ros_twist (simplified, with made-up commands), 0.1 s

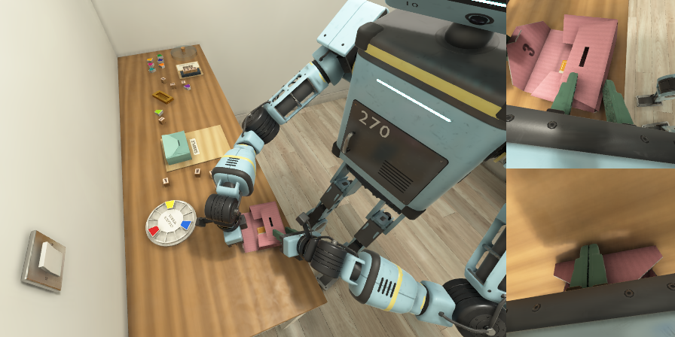R 492 -114 814, -15 5 -99, -34 -94 0, 0. L 372 -36 849, 2 -74 -67, -92 24 -30, 36. Base. Camera 621 171 1573, -34 -51 -79, -83 55 0

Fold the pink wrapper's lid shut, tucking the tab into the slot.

right_twist: {linear: {x: -0.004, y: -0.003, z: 0.017}, angular: {x: 0.09, y: 0.15, z: 0.06}}
right_gripper: {position: 0.005}
left_twist: {linear: {x: 0.000, y: 0.000, z: 0.000}, angular: {x: 0.00, y: 0.00, z: 0.00}}
left_gripper: {position: 0.036}
cmd_vel: {linear: {x: 0.000, y: 0.000}, angular: {z: 0.00}}
